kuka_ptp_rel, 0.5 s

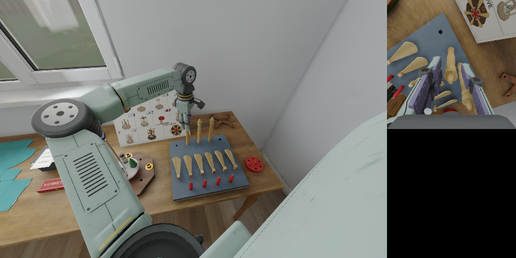R joints -15 109 87 96 70 91 62, 646 -298 175, 0 0 -100, 59 -81 0, 36. Torso joints 603. Base. Head -35 43. Camera 224 -47 598, 60 -42 -68, -57 -82 0

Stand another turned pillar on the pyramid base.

PTP_REL {A1 0.02, A2 -0.30, A3 0.32, A4 0.18, A5 0.32, A6 -0.32, A7 -0.09}
